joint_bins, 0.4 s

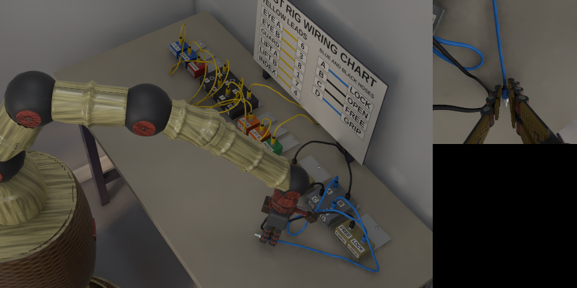R joints 10 35 52 46 3 54 -165, 679 -103 47, -11 6 -99, -46 -89 -1, 13. Torso joints 310. Base. Camera 378 -916 1502, 11 62 -78, 99 -17 1

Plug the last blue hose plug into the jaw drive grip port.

128 127 127 129 128 129 128 0 128 128 128 128
